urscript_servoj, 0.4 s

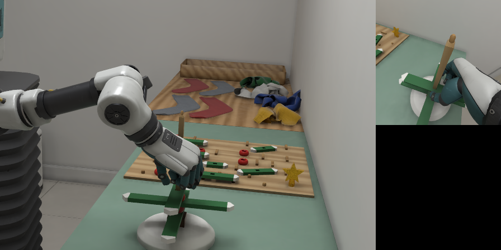R joints 36 44 73 61 -73 8, 573 -475 124, 4 43 -90, 98 -18 -4, 23, tips 15 20 124, 15 73 126, 7 43 75, -10 40 66, -22 39 59. Torso joints 304. Base. Camera 533 -1446 513, 5 96 -27, 100 -4 5
servoj([0.6215, 0.7656, 1.2781, 1.0579, -1.2790, 0.1332])
rq_move(194)
set_thumb([0.015, 0.020, 0.124])
set_index([0.015, 0.073, 0.126])
set_middle([0.007, 0.043, 0.075])
set_ring([-0.010, 0.040, 0.066])
set_little([-0.022, 0.039, 0.059])
set_torso([0.304])
set_base([0.000, 0.000, 0.0000])

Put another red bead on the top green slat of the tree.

servoj([0.7648, 0.8208, 1.1710, 1.0729, -1.3724, 0.0825])
set_base([0.000, 0.000, -0.0001])
